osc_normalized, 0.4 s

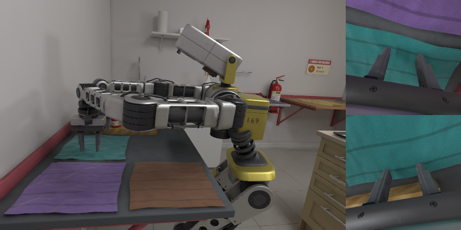R 580 6 39, 0 0 -100, 98 22 0, 44. L 537 199 39, 0 0 -100, 98 22 0, 44. Base. Camera 182 867 363, 8 -97 -25, -99 -10 6

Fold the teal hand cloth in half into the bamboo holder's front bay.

[-0.002, -0.001, -0.025, 0.000, 0.000, 0.000, 0.20, -0.003, 0.001, -0.024, 0.000, 0.000, 0.000, 0.19, 0.000, 0.000, 0.000]
